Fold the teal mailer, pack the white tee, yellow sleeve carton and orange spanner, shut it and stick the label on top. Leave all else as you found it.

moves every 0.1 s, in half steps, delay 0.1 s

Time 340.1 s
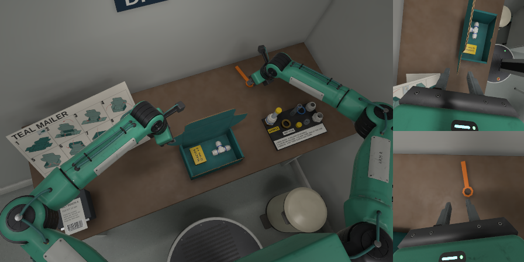C569 R584768414483595525583500556036e654689332 L494733334528595511536500407043e417674258

R487574584e377560525
R490552547e414542514
R494522513e459518504
hold
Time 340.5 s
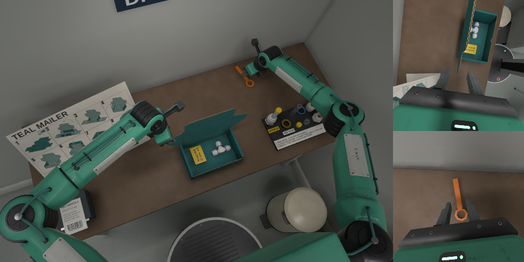C569 R582780429483595525583500556036e634698337 L494733334528595511536500407043e417674258

hold
hold
hold
R495498496
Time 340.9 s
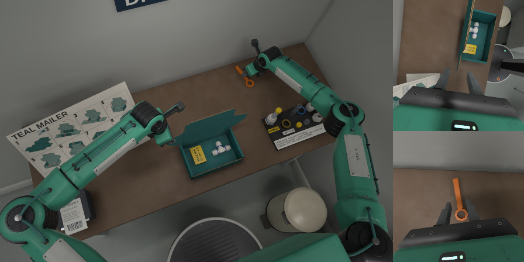C569 R582780429483595526583500556036e634698337 L494733334528595511536500407043e417674258

R495498494
hold
hold
hold
R502520499
